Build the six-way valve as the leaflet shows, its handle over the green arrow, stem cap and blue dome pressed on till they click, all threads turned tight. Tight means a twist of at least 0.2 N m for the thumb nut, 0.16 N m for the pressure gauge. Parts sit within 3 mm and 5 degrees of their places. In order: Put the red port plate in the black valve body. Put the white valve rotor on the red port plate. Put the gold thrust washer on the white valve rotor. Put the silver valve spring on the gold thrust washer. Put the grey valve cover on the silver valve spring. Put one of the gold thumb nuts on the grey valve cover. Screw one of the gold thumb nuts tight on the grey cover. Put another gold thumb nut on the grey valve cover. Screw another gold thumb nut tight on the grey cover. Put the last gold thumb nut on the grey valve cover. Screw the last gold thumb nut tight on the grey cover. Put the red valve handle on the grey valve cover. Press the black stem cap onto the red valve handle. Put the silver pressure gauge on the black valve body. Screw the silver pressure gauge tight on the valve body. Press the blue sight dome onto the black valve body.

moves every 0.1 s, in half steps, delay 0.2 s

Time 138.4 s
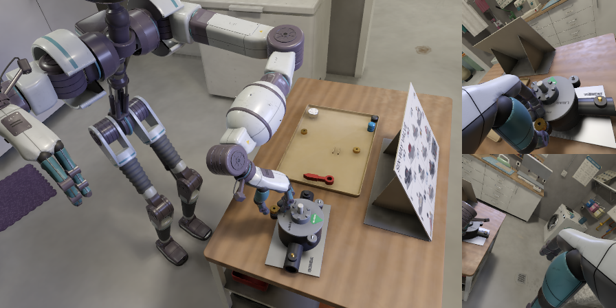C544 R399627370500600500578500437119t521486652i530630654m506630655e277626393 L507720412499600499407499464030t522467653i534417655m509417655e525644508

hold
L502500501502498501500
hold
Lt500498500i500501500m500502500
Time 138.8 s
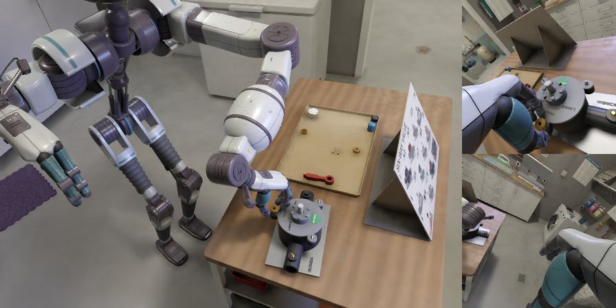C544 R399627370500600500578500437119t521486652i530630654m506630655e277626393 L507720413500600500414500448030t522467653i534417655m509417655e521639501

L500500500500502500500t500494500i500505500m500506500
L500500500500504500500
L502498501500506500500t500495500i500505500m500506500
L500500500500508500500t499500500i500505500m500506500
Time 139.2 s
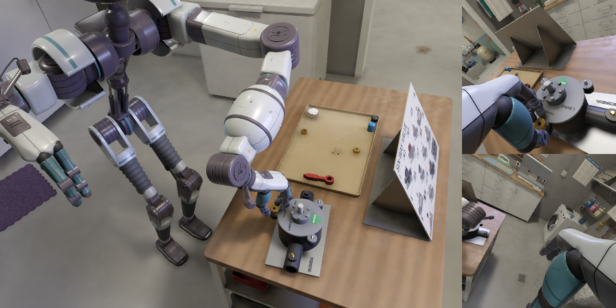C544 R399627370500600500578500437119t521486652i530630654m506630655e277626393 L507720412500600500414500449023t522464653i534420655m509421655e521639501

L500500500500514500500i500505500m500506500e505486507
L500500500500526500500t500497499i500501500m500502499
L500500500500554500500t500492498i499502499m500502498
L499500502500584500500t501486496i499503498m499504497e534464556
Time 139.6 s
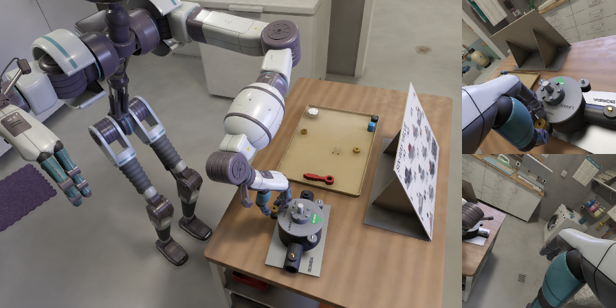C544 R399627370500600500578500437119t521486652i530630654m506630655e277626393 L507720412500600500410500456019t522464654i534424655m509426656e522637502

L499498502499600502500t501485496i499506498m499506497e541456573
L499500502499602502500i499506498
L502500501496602503500m500507497e541470589
L500498500496604503500
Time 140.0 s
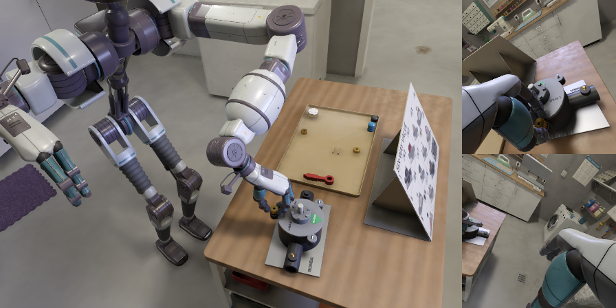C544 R399627370500600500578500437119t521486652i530630654m506630655e277626393 L507720412501600501401500513017t522461653i534423654m509425654e527631511

L499498502498604504500e536478595
L499498502498602504500e529480587
L500498500496596503500
L497498501498586504500e510470546
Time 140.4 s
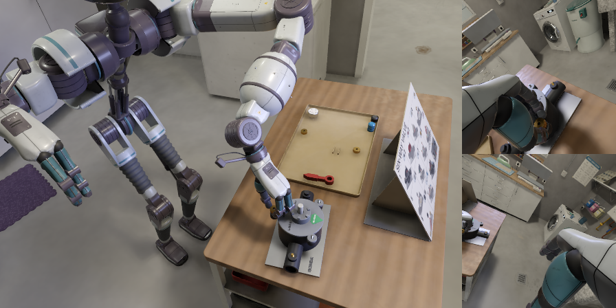C544 R399627370500600500578500437119t521486652i530630654m506630655e277626393 L507720412501600501428500570016t522461653i534423654m509425654e534625529

L497498501498576504500e498448517
L498498499498562504500
L498498499498550504500
L498498499500544504500
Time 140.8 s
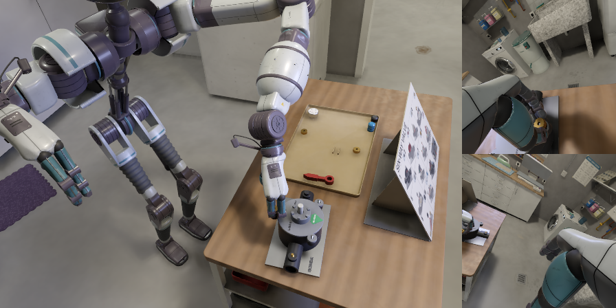C544 R399626370500600500578500437119t521486652i530630654m506630655e277626393 L507720413502600501483499598016t522460653i534423654m509424655e536618537

L498498499499542502500
L496498498499544502500e512558515
L496498498499548502500e519604528
L496498498501550503500e515622524
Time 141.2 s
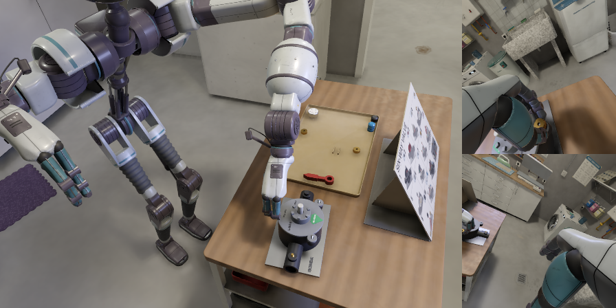C544 R399627370500600500578500437119t521486652i530630654m506630655e277626393 L507720412501600500520500598016t522461653i534424654m509425654e536614537

L496496500501550503500e505618512
L496496498502558501500e494620495
L496496498500572500500e482626475
L496498500502584501500
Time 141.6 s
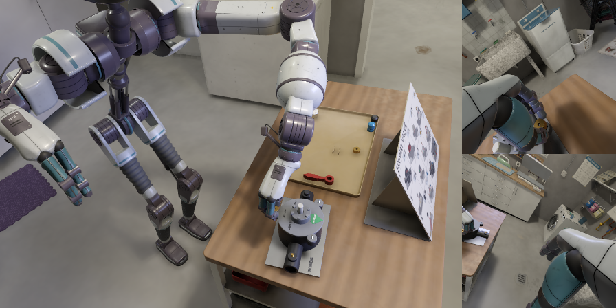C544 R399626370500600500578500437119t521486652i530630654m506630655e277627393 L507720412500600500553500585016t521462653i534425654m509425654e538636541

L497498501502594501500
L496496498502590501500
L496496500502558501500
hold
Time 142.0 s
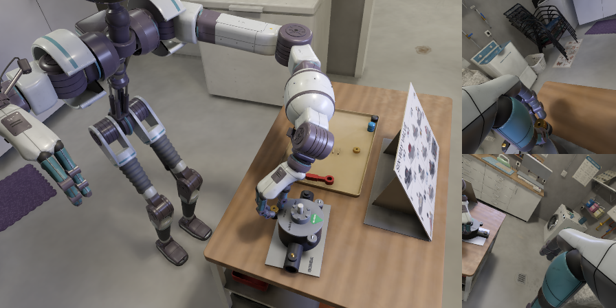C544 R399626370500600500578500437119t521486652i530630654m506630655e277626393 L507720412501600499588500547016t522462653i534425654m509425654e534654532

L497496501503504499500t499486496m500505498
hold
hold
L497496501503498499500t500490498i499503499m500504499
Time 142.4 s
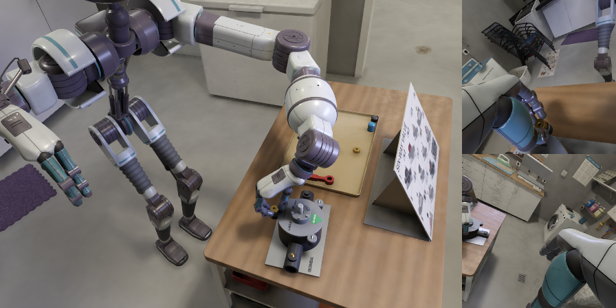C544 R399627370500600500578500437119t521486652i530630654m506630655e277626393 L507720412500600499597501523017t522462653i534425654m509426654e531656525

L497496501503494499500t500497500i500501500m500501500
L497498501502488501500t501500500i500499500m500499500
L497498501502476501500t500500499
L499500502500444500500t500500499i500498500e522492557
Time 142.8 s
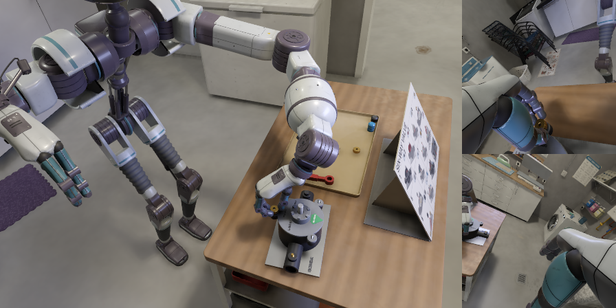C544 R399627370500600500578500437119t521486652i530630654m506630655e277626393 L507720412500600499597500526018t522464654i534424654m509426655e531656525

L499500502501416498500m500498500e533470580
L500498504500410500500t501501500i500496500m500496500e531456579
L498496504497420501500t501504500i500495500m500493500
L499498502497428501500t500503500m500494500
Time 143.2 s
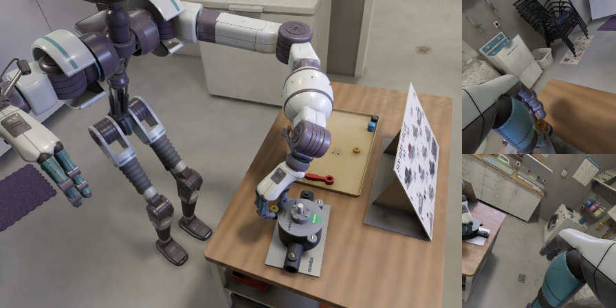C544 R399627370500600500578500437119t521486652i530630654m506630655e277626393 L507720412501600501577499564022t522465653i534423654m509424655e535653534

L499502502499432502500t499501500i500497500e513456536
L500500500497436501500e509444521
L499500502498440499500e506442510
L498500504500442500500
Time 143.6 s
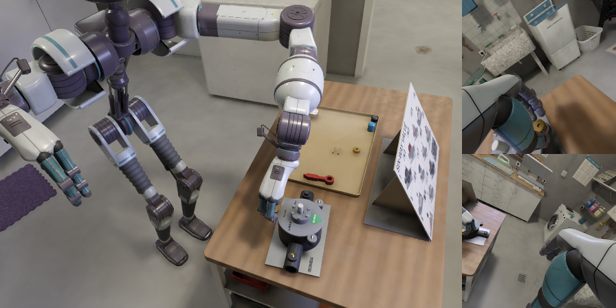C544 R399627370500600500578500437119t521486652i530630654m506630655e277626393 L507720412500600501542499591030t522468653i534418654m509418655e538644544

L499500502500440500500
L502500501500436500500
L501500498499432497500
L501500498499428497500e494518477
